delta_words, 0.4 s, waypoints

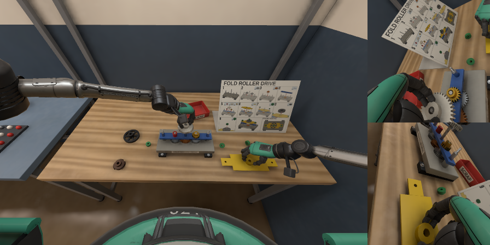R 324 573 258, 1 100 -1, -81 2 59, 29, tips 15 24 124, 24 68 125, 6 68 125, -9 40 61, -21 40 55. L 9 433 374, -2 100 2, -77 0 -63, 24, tips 16 -27 124, 24 -66 125, 7 -66 125, -10 -43 55, -22 -42 51. Base. Head 0 47. Camera 605, 0 75 66, 100 0 0

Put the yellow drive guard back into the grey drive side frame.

R right 1 up 24 close 15t501517496i499491498m500492497r500501496l500501497 L left 1 down 1 near 1 tipaway 0 close 15t501484495i499507498m500508497r500501500l500500500 B500500500 E500499
